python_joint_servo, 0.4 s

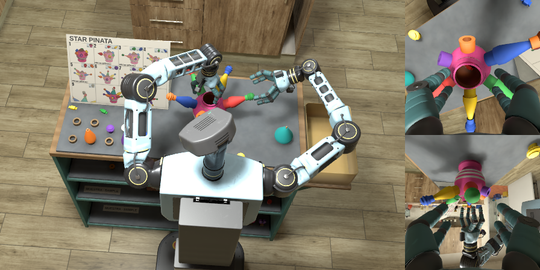R joints 102 57 -101 82 -23 76 7, 502 -165 1088, -13 87 -48, -99 -15 -1, 84, tips 19 -50 131, 19 50 131, -19 49 131, -19 -49 131. L joints 135 8 -127 82 -40 75 114, 483 27 1069, 0 -1 -100, 46 89 -1, 75, tips 19 45 131, 19 -46 131, -19 -46 131, -19 45 131. Torso joints 675. Base. Camera -635 45 2566, 53 -1 -85, 5 -100 4
right.servo_j([1.780, 1.000, -1.768, 1.431, -0.402, 1.331, 0.116])
right.gripper.move(0.084)
right.move_thumb(0.019, -0.050, 0.131)
right.move_index(0.019, 0.050, 0.131)
right.move_middle(-0.019, 0.049, 0.131)
right.move_ring(-0.019, -0.049, 0.131)
left.servo_j([2.352, 0.148, -2.221, 1.427, -0.702, 1.312, 1.991])
left.gripper.move(0.075)
left.move_thumb(0.019, 0.045, 0.131)
left.move_index(0.019, -0.046, 0.131)
left.move_middle(-0.019, -0.046, 0.131)
left.move_ring(-0.019, 0.045, 0.131)
torso.move(0.675)
base.move(0.000, 0.000, 0.000)

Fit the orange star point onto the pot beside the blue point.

right.servo_j([1.889, 0.748, -1.785, 1.308, -0.556, 1.496, 0.149])
right.move_thumb(0.019, -0.049, 0.131)
right.move_middle(-0.019, 0.050, 0.131)
left.servo_j([2.487, 0.492, -2.218, 1.689, -0.805, 1.409, 1.758])
left.move_thumb(0.019, 0.046, 0.131)
